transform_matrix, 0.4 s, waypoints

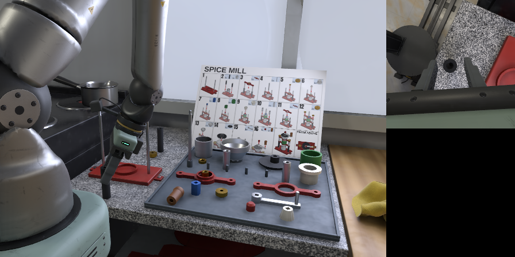R 360 58 62, -22 40 -89, 87 49 1, 44. Camera -289 -352 414, 91 27 -30, 29 -96 1
matrix: -0.440 0.871 -0.218 0.360 0.774 0.492 0.399 0.058 0.455 0.007 -0.891 0.062; gripper: 0.044

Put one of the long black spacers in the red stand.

matrix: -0.441 0.871 -0.218 0.360 0.774 0.492 0.399 0.058 0.455 0.007 -0.891 0.063; gripper: 0.000
